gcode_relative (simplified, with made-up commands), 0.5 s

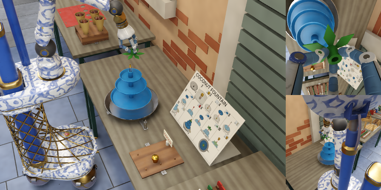R 478 -232 1113, 28 -13 -95, 85 -43 31, 22, tips 0 -18 146, 16 9 146, -18 11 146. Base. Camera -58 -1560 2046, 31 69 -66, 91 -41 0

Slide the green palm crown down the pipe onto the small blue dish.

G91 G1 X-28.6 Y-26.7 Z-27.3 A0.2 B0.5 C-1.9 S7.6
